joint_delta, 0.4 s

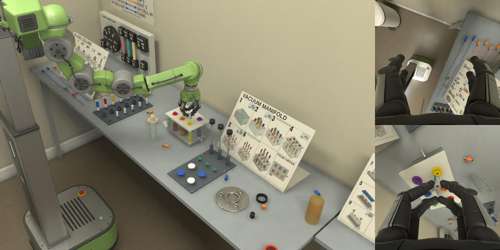R joints 30 23 42 40 142 135 -56, 564 -420 174, 7 19 -98, -93 36 0, 7, tips 18 -11 146, 18 12 146, -18 7 144, -18 -5 144. L joints 85 11 78 27 114 155 -133, 122 686 285, 0 -1 -100, 95 32 0, 126, tips 18 74 147, 18 -74 147, -18 -74 147, -18 74 147. Torso joints 787. Base. Camera -418 -1652 1204, 51 64 -58, 78 -62 0

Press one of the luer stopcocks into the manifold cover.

R501501481506514475514493t500509496i500487494m500493497r500507497 L500499501501500500500500 B500500500
